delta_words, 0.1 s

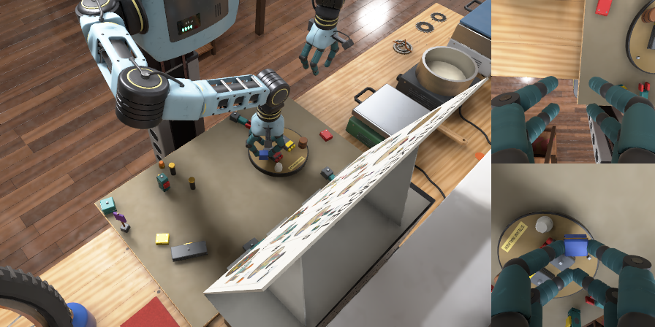R 71 852 663, 0 100 -1, -100 0 2, 19, tips 18 -14 130, 19 21 131, -19 4 127, -19 -5 127. L 221 751 892, 0 100 0, -71 0 -70, 34, tips 18 25 131, 19 -25 131, -19 -25 131, -19 25 131. Base. Camera 1796, 2 81 58, 100 -2 0

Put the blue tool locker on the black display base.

R right 18 up 2 away 55 tipaway 1 ccw 20 close 15t500526486i500458475m500472480r500527480 L open 1t500500500i500500500m500500500r500500500 B500500500
